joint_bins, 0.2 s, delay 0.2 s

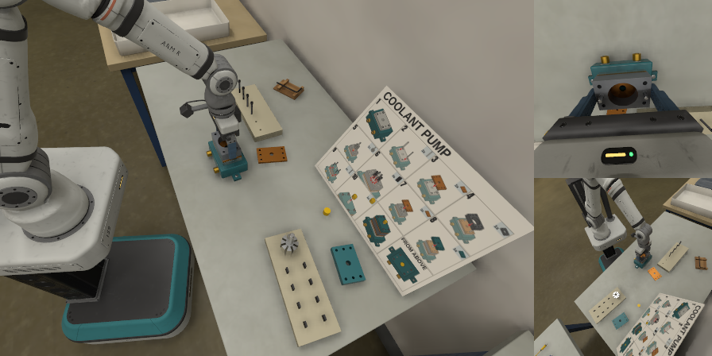R joints -23 21 117 0 42 2, 484 177 83, 1 0 -100, -35 94 0, 92. Torso joints 485. Base. Camera 526 -362 693, 9 56 -83, 100 -8 5

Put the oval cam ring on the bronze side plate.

128 128 128 128 128 128 247 128 128 128 128
